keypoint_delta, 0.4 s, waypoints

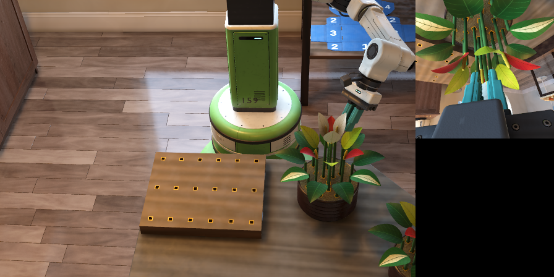R 291 1300 1324, -42 84 -34, 62 0 -78, 13. Base. Camera 2351, -6 71 71, 100 8 0

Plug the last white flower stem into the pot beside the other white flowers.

R520460515471500537529500463 B500500500
